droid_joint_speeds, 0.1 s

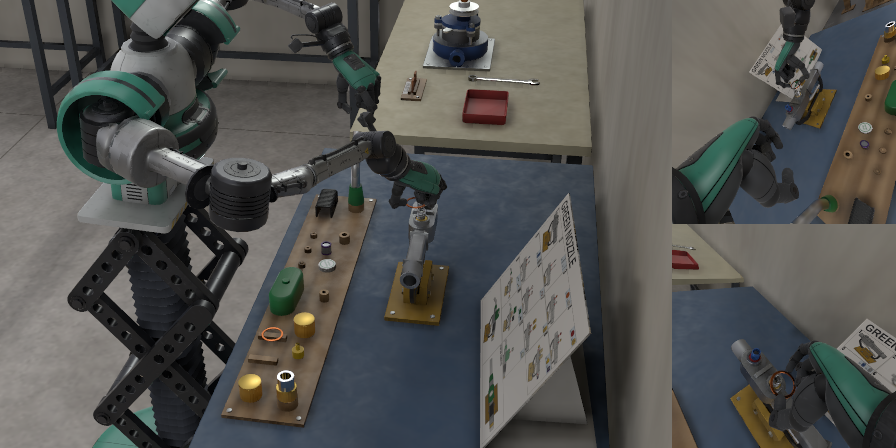R joints 88 30 -95 95 68 -45 51, 516 50 998, -11 24 -97, 88 47 2, 23, tips 16 20 107, 17 72 108, 6 44 65, -10 42 58, -22 41 53. L joints 72 101 -66 139 91 -52 6, 357 262 1078, 2 0 -100, -83 56 -2, 19, tips 17 -24 107, 17 -70 108, 6 -44 74, -10 -40 66, -22 -39 60. Torso joints 329. Base. Camera 731 -1568 1969, -19 83 -53, 98 21 -3

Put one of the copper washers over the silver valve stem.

[-0.08, -0.16, 0.01, -0.28, 0.16, 0.08, -0.29, 0.92, 0.001, -0.015, 0.003, 0.000, 0.000, 0.000, 0.000, 0.000, 0.000, 0.000, 0.000, 0.000, 0.007, 0.000, 0.013, 0.00, -0.02, 0.01, -0.03, 0.01, -0.02, 0.00, 0.81, 0.000, 0.000, 0.000, 0.000, 0.000, 0.000, 0.000, 0.000, 0.000, 0.000, 0.000, 0.000, 0.000, 0.000, 0.000, 0.000, 0.000, 0.000, 0.00]
